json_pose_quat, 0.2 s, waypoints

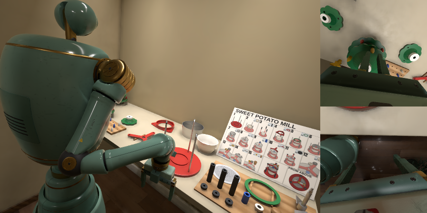R 60 -450 0, 0 0 -100, 0 -100 0, 110. L 529 215 150, 0 0 -100, -3 -100 0, 21. Base. Camera -387 -610 508, 87 37 -32, 42 -90 11
{"right": {"position": [0.060, -0.450, 0.000], "rotation": [0.000, -1.000, 0.000, 0.000], "gripper": 0.110}, "left": {"position": [0.529, 0.215, 0.150], "rotation": [0.002, 1.000, -0.016, 0.002], "gripper": 0.021}, "base": [0.000, 0.000, 0.000]}

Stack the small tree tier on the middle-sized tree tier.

{"left": {"position": [0.527, 0.187, 0.162], "rotation": [0.002, 1.000, -0.016, 0.000], "gripper": 0.024}}
